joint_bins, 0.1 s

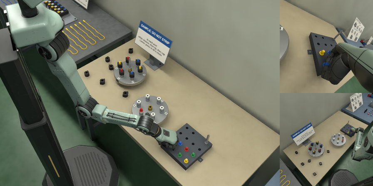R joints 46 11 92 15 -67 -24, 517 -362 898, 2 -1 -100, 91 -41 2, 2, tips 22 40 129, 25 70 131, 8 52 90, -13 49 79. Torso joints 768. Base. Camera 41 -1093 2328, 25 60 -75, 92 -39 0

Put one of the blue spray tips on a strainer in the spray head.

128 128 128 128 128 128 0 128 130 127 128 126 127 128 128 126 128 128 126 128 128 128 128
